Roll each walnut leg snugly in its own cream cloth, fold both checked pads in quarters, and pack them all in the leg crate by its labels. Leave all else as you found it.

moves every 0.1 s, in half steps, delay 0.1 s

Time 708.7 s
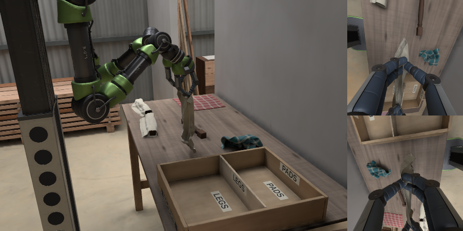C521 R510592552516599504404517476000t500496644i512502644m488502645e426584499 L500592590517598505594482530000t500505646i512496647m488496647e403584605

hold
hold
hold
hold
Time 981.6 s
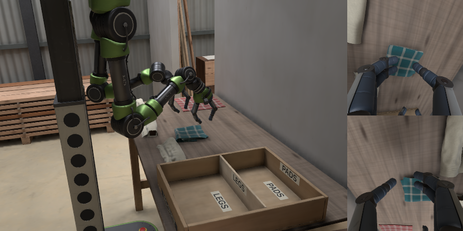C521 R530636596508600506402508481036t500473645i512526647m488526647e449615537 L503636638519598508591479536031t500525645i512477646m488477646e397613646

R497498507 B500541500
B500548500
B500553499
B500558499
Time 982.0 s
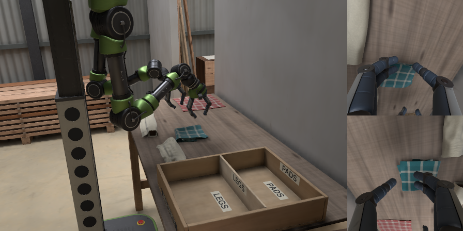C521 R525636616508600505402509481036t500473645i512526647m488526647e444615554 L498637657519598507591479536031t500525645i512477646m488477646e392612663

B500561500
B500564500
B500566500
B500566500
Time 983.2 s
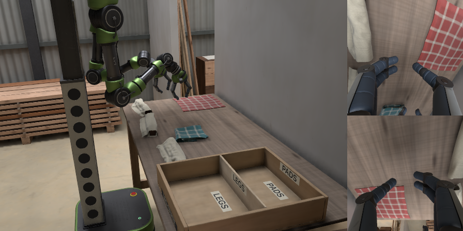C521 R504636691508600505402509482036t500473645i512526647m488526647e424615629 L478637732519598507591480536031t500525645i512477646m488477646e372612739

B500521500
B500512500
hold
hold
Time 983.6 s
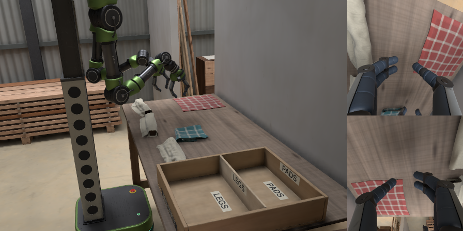C521 R502636698508600505402509482036t500473645i512526647m488526647e421615638 L476637740519598507591480536031t500525645i512477646m488477646e370613748

hold
hold
hold
R501498509t500498500i500502500m500502500 L505500509t500502500i500497500m500498500
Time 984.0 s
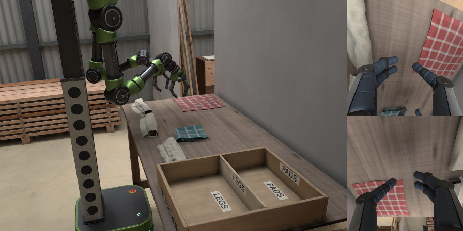C521 R503636697508600505402508482036t500473645i512526647m488526647e421615638 L476637738519598507591479536031t500525645i512477646m488477646e370613748

R507500516 L514500514t500505500i500495500m500495500
R518502525500498500500 L528500522499500502500
R525504534499496502500 L540500529497500503500
R535504546 L553502540497500503500t500501500
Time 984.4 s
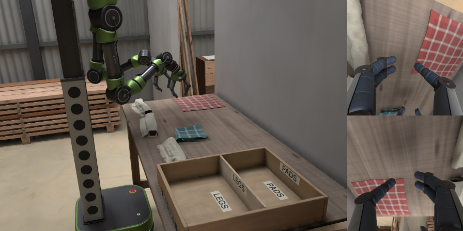C521 R505637700508600505402508481040t500471645i512528647m488528647e423615640 L479637741519598507591480536039t500529645i512473646m488473646e371613747

R540508555497496501500 L562504551497500503500
R545510561497496501500 L568508555496500505500
R546510564497494501500 L570510556496498505500
R546512562 L570510556496498505500
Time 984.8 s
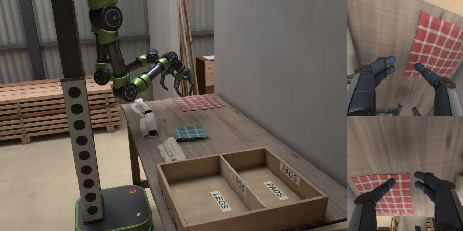C521 R512638710506600504403507479040t500471645i512528647m488528647e431614647 L489638749516599504592484537040t500529645i512472646m488472646e381615743

R546514562499494502500 L570512556
R545516559 L569512553497500503500
R545516559499494502500 L569514553496500505500
R545518559 L569516553498500506500
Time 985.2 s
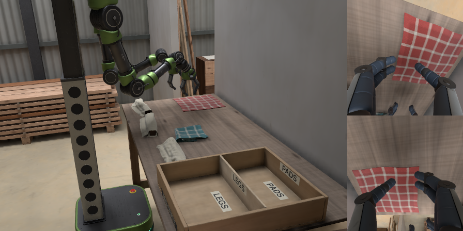C521 R520641720505600503403505476040t500471645i512528647m488528647e439611656 L501640759513599502592487538040t500529645i512472646m488472646e395615743

R545520559499498502500 L568518555498500506500
R546522557499500502500 L567522553499500508500
R546524557499500504500 L567524553499500508500
R545528555499500504500 L566528550500500511500
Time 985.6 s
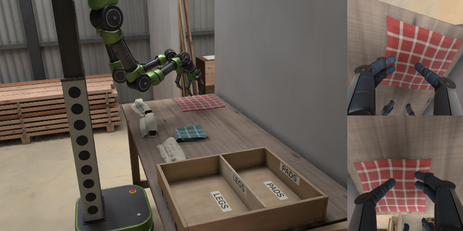C521 R528645730503600502403503474040t500471645i512528647m488528647e447606664 L513644768508600500592492538040t500529645i512472646m488472646e408613746

R544530552497500503500 L565532548500500511500
R540528546 L558532543499500508500
R536524540499500502500 L550528537500500506500
R524518531 L536522529500500504500
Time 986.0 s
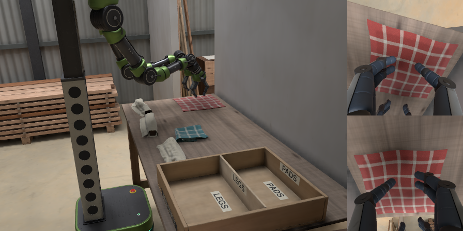C521 R535650739501600500403501474040t500471645i512528647m488528647e455600673 L524650776502600500593498538040t500529645i512472646m488472646e422609750

R517514522 L525516519500500504500
R508508512500500500500 L513508510
R503502503
hold
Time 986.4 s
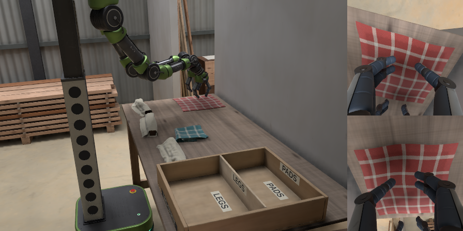C521 R538653743500600500403500474040t500471645i512528647m488528647e459595677 L528653780500600500593501538040t500529645i512472646m488472646e428607752

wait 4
R500500496 L499498497
L500498496
hold
hold
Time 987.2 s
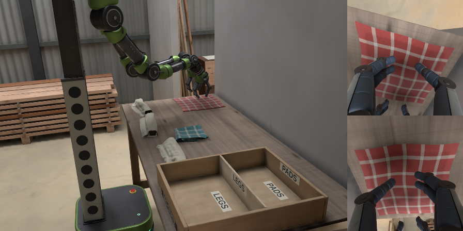C521 R539653743500600500403500474040t500471645i512528647m488528647e460595677 L529653780500600500593500538040t500529645i512472646m488472646e429606752

hold
R499504497t500501500i500499500m500499500 L501504498
R499512497t500504499i500496499m500496499 L501512498t500496500i500503500m500503500
R501524496t500501500i500499500m500499500 L503522497t500498500i500501500m500502500
R501532496 L503530497t500495499i500504500m500504500
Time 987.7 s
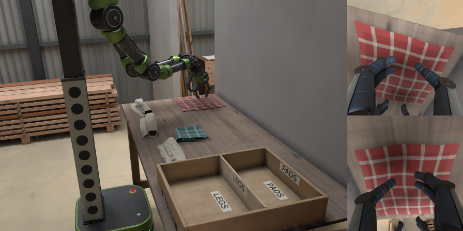C521 R539653743500600500403500474038t500472645i512527647m488527647e460595677 L529653779500600500593500538039t500529645i512473646m488472646e429606752

R502536494 L506536496t500501500i500500501m500500501
R502538494 L506538496i500499500m500499500
R502538494 L506538496m500499500
R502538494 L503538497i500499500
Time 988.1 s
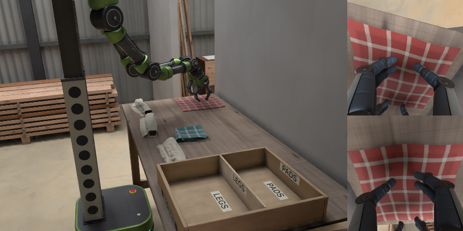C521 R539659742500600500403500474037t500472645i512527647m488527647e461595677 L530659779500600500593501538036t500527645i512474647m488474647e429606752

R501532496 L503532497
R501524496 L501526496
R499514497
L499506497
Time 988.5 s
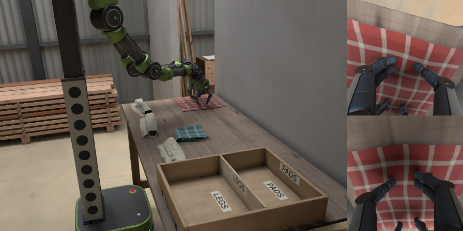C521 R540665742500600499403500474037t500472645i512527647m488527647e462594678 L531665779500600500593500538037t500528645i512473647m488474647e430606752

hold
hold
hold
L499500497
R499500497 L499502497
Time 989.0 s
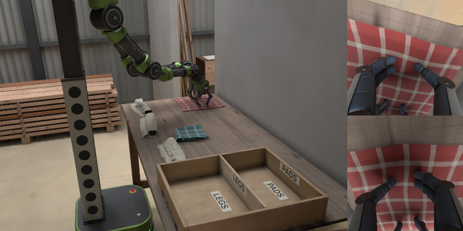C521 R540666742500600500403500474037t500472645i512527647m488527647e462594678 L531666779500600500593500538037t500528645i512473647m488474647e430606752

R499502497 L499504497
L498504499
L498504499
R499502497 L498504499
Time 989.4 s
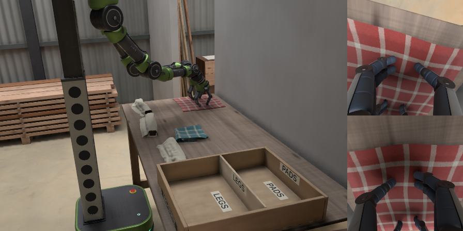C521 R540667742500600500403500474037t500472645i512527647m488527647e462593678 L531667779500600500593500538037t500528645i512473647m488474647e430606752

hold
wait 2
Rt500505500i500495500m500495500 Lt500496500i500505500m500505500
hold
R499502497t500505500i500495500m500495500 L496504499t500496500i500505500
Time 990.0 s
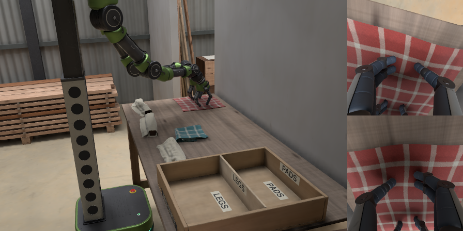C521 R540667742500600500403500474036t500473645i512526647m488526647e462593678 L531667779500600500593500538036t500527645i512474647m488474647e431605752

Rt500505500i500495500m500495500 Lt500496500i500505500m500505500
Rt500505500i500495500m500495500 Lt500496500i500505500m500505500
Rt500505500i500495500m500495500 Lt500496500i500505500m500505500
Rt500505500i500495500m500495500 Lt500496500i500505500m500505500
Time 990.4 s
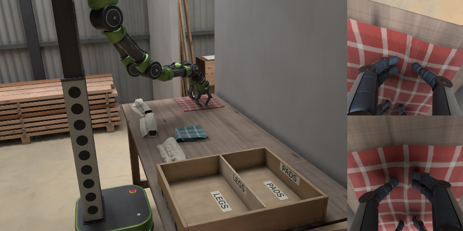C521 R540667742500600500403500474024t500479646i512520647m488520647e462593678 L531667779500600500593500538026t500522645i512479647m488480647e431605752

Rt500505500i500495500m500495500 Lt500496500i500505500m500505500
R499504497t500505500i500495500m500495500 Lt500496500i500505500m500505500
Rt500505500i500495500m500495500 Lt500496500i500505500m500505500
R497502497t500505500i500495500m500495500 Lt500496500i500505500m500505500
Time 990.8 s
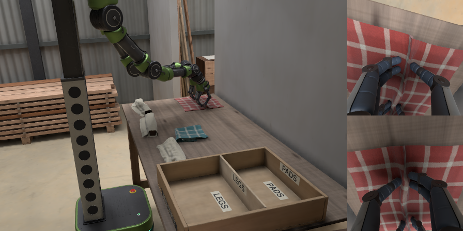C521 R540667742500600500403500474013t500484646i512515647m488515647e462593678 L531667779500600500593500538017t500518645i512484646m488485647e431606752

Rt500506500i500495500m500494500 L498504499t500496500i500505500m500505500
Rt500506500i500495500m500493500 Lt500496500i500505500m500505500
Rt500501499i500494500m500498499 Lt500496500i500505500m500505500
Ri500494500 Lt500495500i500505500m500505500
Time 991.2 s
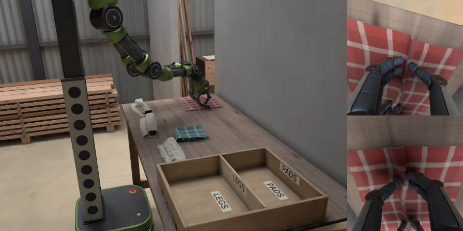C521 R540667742500600500403500474008t500487647i512510647m488513648e462593678 L531667779500600500593500538008t500514645i512489647m488489647e431605752

Ri500493499 Lt500495500i500506500m500506500
Ri500493499 L498504499t500499499i500507499m500507499
Rt500505498i500496498m500496499 Lt500500499i500502499m500507499
Rt500510496i500494496m500493497 L498504499t500496498i500504498m500504498
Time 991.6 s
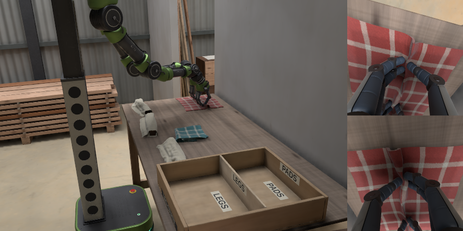C521 R540667742500600500403500474007t500485646i512506648m488513647e462593678 L531667779500600500593500538003t500512646i512492648m488493648e431605752

R501502498t500514494i500490495m500490496 Lt500490497i500507497m500506497
Rt500515494m500489496 Lt500486495i500510496m500509495
R499502497i500490496 Lt500485494i500511495m500511495
Rm500491497
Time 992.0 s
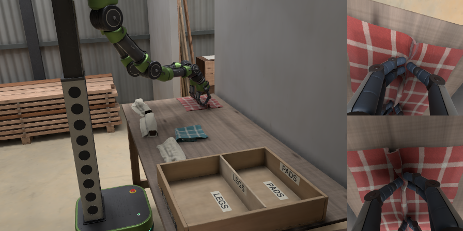C521 R540667742500600500403500474003t500488645i512505646m488510646e462593678 L531667779500600500593500538000t500511645i512493647m488494647e431605752

hold
hold
hold
hold
R497504497 L496504499
hold
hold
R497502497
hold
hold
R497504497
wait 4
R498496495 L496498499
R498488495 L496490499
R498476495 L497478497
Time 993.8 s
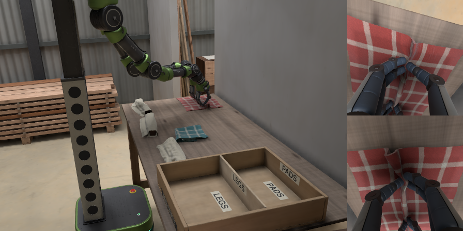C521 R540667742500600500403500474002t500489645i512505647m488511647e462593678 L531667779500600500593500538000t500510645i512494646m488495647e431605752

R498462495 L497464497
R500450496 L497450497
R498444495 L497444497
R498442495 L498440495
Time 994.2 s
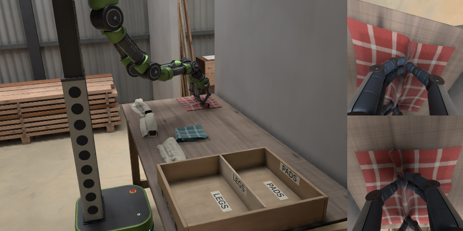C521 R540661741500600500403500474000t500491644i512506647m488509646e461595677 L531661778500600500593500538000t500510645i512495646m488495647e430606752

R498440495 L500440496
R500440496 L499440497
R500440496 L499440497
R500440496 L499440497
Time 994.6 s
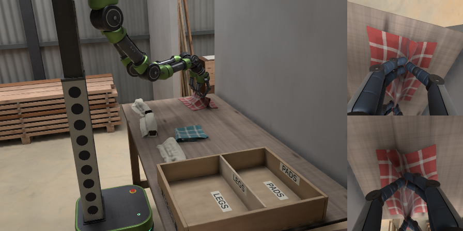C521 R540651741500600500403500474000t500491644i512506647m488509646e460595676 L531651778500600500593500538000t500510645i512495646m488495647e430606752

R500440496 L499438497
R499440497 L499438497
R499440497 L498440499
R499444497 L498444499
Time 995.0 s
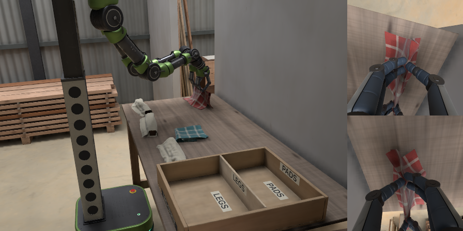C521 R540641741500600500403500474000t500491644i512506647m488509646e460595676 L531641778500600500593500538000t500510645i512495646m488495647e432605752

R499450497 L498450499
R497460497 L496460499
R499470497 L497468497
R499480497
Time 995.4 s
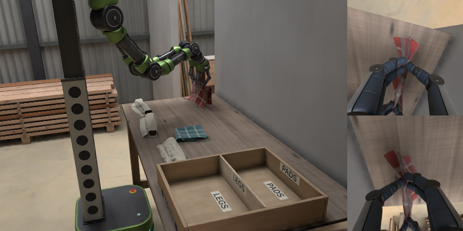C521 R540634741500600500403500474000t500491644i512506647m488509646e461594677 L531634778500600500593500538000t500510645i512495646m488495647e434604753

L499490497
hold
hold
L498498499
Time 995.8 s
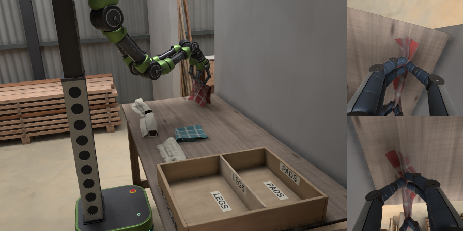C521 R540632741500600500403500474000t500491644i512506647m488509646e462594677 L531632778500600500593500538000t500510645i512495646m488495647e434604753

hold
hold
hold
hold
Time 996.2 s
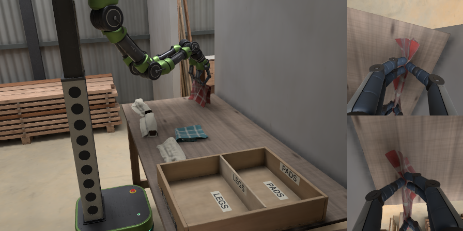C521 R540632741500600500403500474000t500491644i512506647m488509646e462594677 L531632778500600500593500538000t500510645i512495646m488495647e434603753

hold
hold
hold
hold
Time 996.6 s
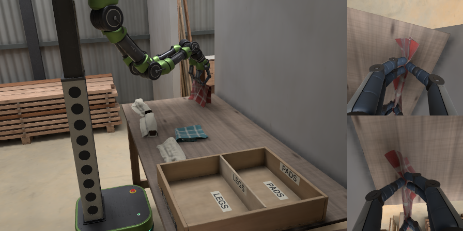C521 R540632741500600500403500474000t500491644i512506647m488509646e462594677 L531632778500600500593500538000t500510645i512495646m488495647e434604753

hold
R497498497501500496500 L496498499501500496500
R495498496503500493500 L496498499503500493500
R491498496503500486500 L493498497506500485500
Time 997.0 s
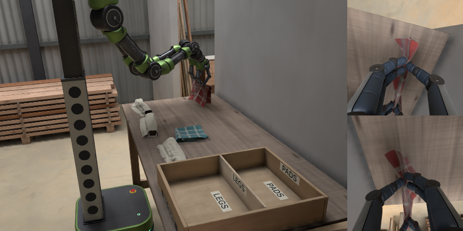C521 R540632741501600500403501474000t500491644i512506647m488509646e461594677 L531632778501600500593499538000t500510645i512495646m488495647e434604753

R489498496506500481500 L489498496508500480500
R483500493507500473500 L481498494510502474500
R478500491508500469500 L477498493512502470500
R472500489510500465500 L471500493513502467500
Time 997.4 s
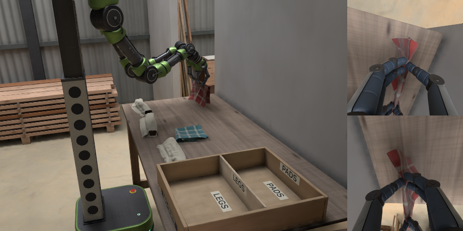C521 R539632740513599503404513475000t500491644i512506647m488509646e457598674 L530632778513599504592487537000t500510645i512495646m488495647e428607751

R468500487510500465500 L467500491514500465500
R466500488510498463500 L463502490514500465500
R462502487510500463500 L461502489514500465500
R457508485510500463500 L455508488516500465500
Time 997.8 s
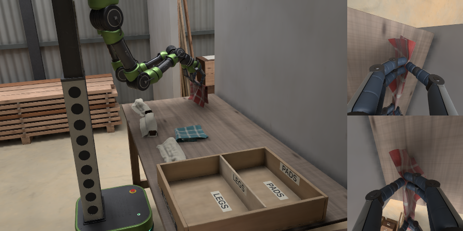C521 R534632739533594509409534476000t500491644i512506647m488509646e446605667 L525632776532594512587466535000t500510645i512495646m488495647e413612748

R448514484510500463500 L449514486514500465500
R441520481508500464500 L441520485513500467500
R436524481507500466500i500489495 L436524483513500467500
R433528480508500469500m500492497 L430528481512500470500
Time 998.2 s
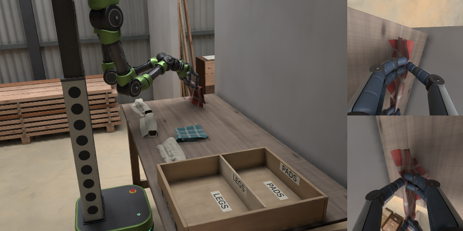C521 R526634737552585513418553478000t500491644i512506647m488509646e434611657 L517634774550585519579447531000t500510645i512495646m488495647e395615744

R429534478509498473500 L428532480510500474500
R429538478507500477500 L428538480509500478500
R431540479506500481500 L431542479507500481500
R439540480503500486500 L439542480505502487500
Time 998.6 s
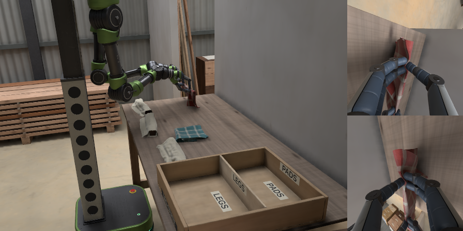C521 R515640734564575517428566480000t500491644i512506647m488508646e425614647 L506640771562575524569434528000t500510645i512495646m488495647e376614741

R448536484502500490500 L448538484503502493500
R462530487 L461530489
R471524491 L471522493501500496500
R483514493 L483514495
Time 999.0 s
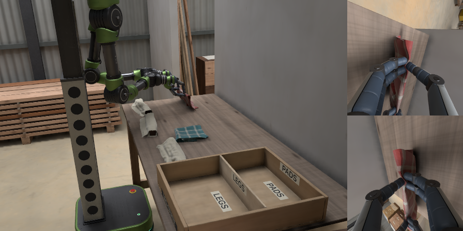C521 R507645731568571518432570481000t500491644i512506647m488508646e421615640 L498645769565571525567430526000t500510645i512495646m488495646e365611740

hold
hold
hold
hold
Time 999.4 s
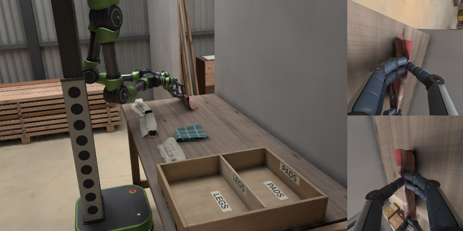C521 R506647731568571518431570481000t500491644i512506647m488508646e420615639 L496647768566571525566429525000t500510645i512495646m488495646e362611740

R495502496 L494502500
R489508496 L488508497
R481516493 L480516496500502500500
R475522492 L474522494
R470528490 L469528492500504500500
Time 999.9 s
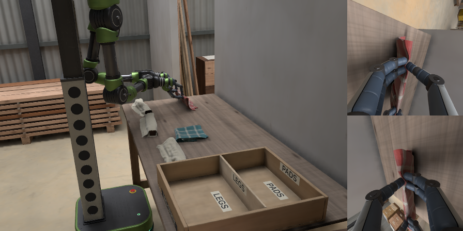C521 R504648730568571518431570481000t500491644i512506647m488508646e420615638 L494649768566571525566429525000t500510645i512495646m488495646e361610739

R466530488501500498500 L467530491
R464532488 L462534491500504500500
R464534488 L465532490
R463534490 L463534490
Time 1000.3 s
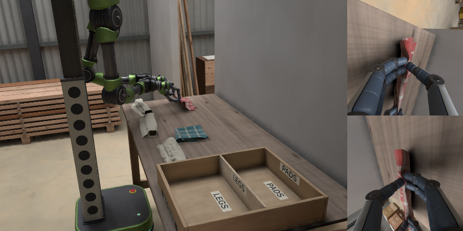C521 R499653729568571518432571481000t500491644i512506647m488508646e419615636 L489654767567571523567429524000t500510645i512495646m488495646e357609739

R466534488 L465534490
R464534488 L465534490
R464534488 L463534490
R464532488 L465532490
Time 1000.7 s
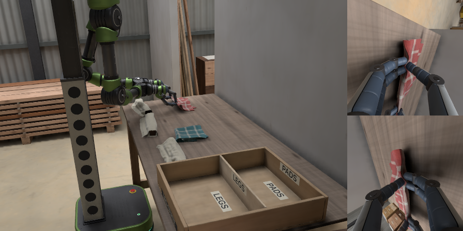C521 R493659727569570518432571481000t500491644i512506647m488508646e418615633 L483660765567571523567429524000t500510645i512495646m488495646e353607738

R468528489 L467528491
R471524491 L473522493
R479518494 L478516496
R487510495
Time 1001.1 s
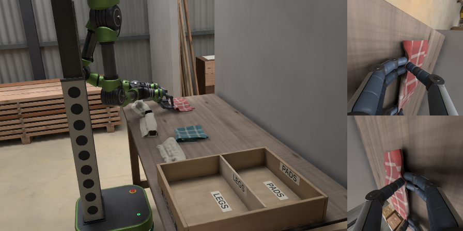C521 R488664726569570518432571481000t500491644i512506647m488508646e418615632 L478664764567571523567429523000t500510645i512495646m488495646e350606739

hold
hold
L498500499
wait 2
Rm500493497 Li500508497m500509496
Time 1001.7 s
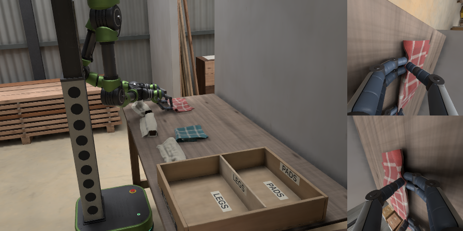C521 R487665726568571518432571481000t500491644i512506647m488508646e418615631 L477665763567571523567429523000t500510645i512495646m488495646e349605739

Rt500504497i500496497m500499498 Lt500495497i500500499m500501498
Rt500492500i500510499m500509500 Lt500510500i500486501m500486500
R499500497499500502500t500483501i500519500m500516501 Lt500520500i500476501m500477500
Rt500482502i500520500m500516501 Lt500522501i500477501m500476501
Rt500488501i500513500 L498500499499500502500t500513500i500486500m500485500
R498500499t500496500 Lt500505500i500489500m500489500
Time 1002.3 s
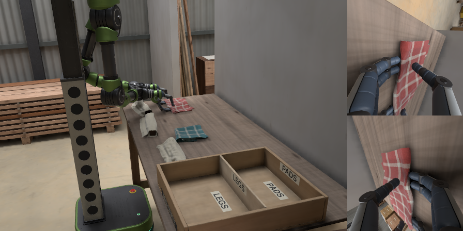C521 R487665726568571518432570481026t500477645i512520646m488520646e418615631 L477665764567570523566429523031t500526645i512479646m488479646e349605739

Ri500505501m500506501 Li500490501m500490501
R496502499499500502500i500506501m500507501 Li500489501m500489501
L495506496501500503500i500489501m500489501
R494502500499500504500i500506501m500507501 L493506497500500504500i500488501m500488501
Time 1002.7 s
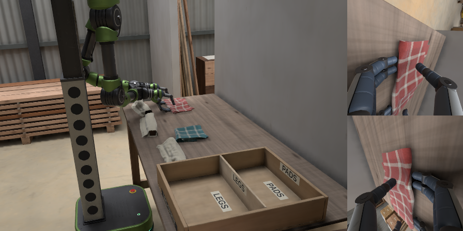C521 R487664726568571518431570481034t500473645i512524646m488523646e418615631 L478664764566571523567430524040t500531645i512475646m488475646e349605739

R492500499500500506500 L489504496497498507500i500488501
R486498499498500510500i500506501m500507501 L484500496496496509500i500488501m500488501
R482494497497500512500 L481496493496496511500
R483488495497500512500 L481492493496496511500i500489502m500489502
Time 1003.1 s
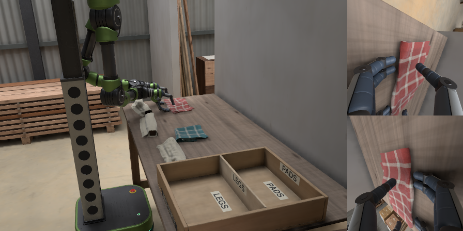C521 R486664725565574517429568481036t500473645i512526646m488526646e418615631 L476664764564574523569432525043t500531645i512472646m488472646e348605739

R485484494497500514500 L484486491495496513500
R492476493496500516500i500499500m500501500 L492478493491488516500
R498470488496502520500i500497499m500497499 L499470493486478518500m500497500
R503462482497502523500i500496499m500496499 L504464491483472521500i500505499m500505499
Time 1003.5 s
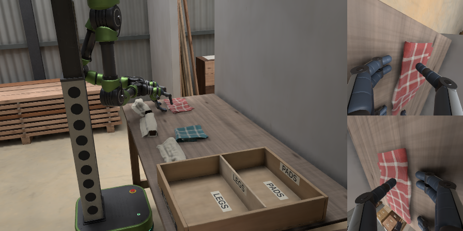C521 R483662725559579516424561480041t500473645i512530647m488531647e417615629 L474662763557579523573438530052t500531645i512462648m488462648e346604741

R505458476499502523500i500497500m500496500 L504460489480468524500i500508499m500508499
R507456471499502523500 L507458488479468526500
R508458469497504523500 L508460486480466524500i500504500m500504500
R510462465497504523500 L510466487478464522500i500502500
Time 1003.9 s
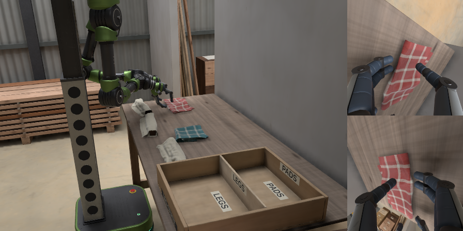C521 R483656721548586514416550480037t500473645i512526647m488527647e416615627 L474656762543587523572451549046t500531645i512468647m488468647e352607745

R512466466500506522500 L512472487480462518500
R513472462501506520500 L515476489480460513500
R515474457501506518500 L520478488481458510500
R515476452502506516500 L524480488481456510500
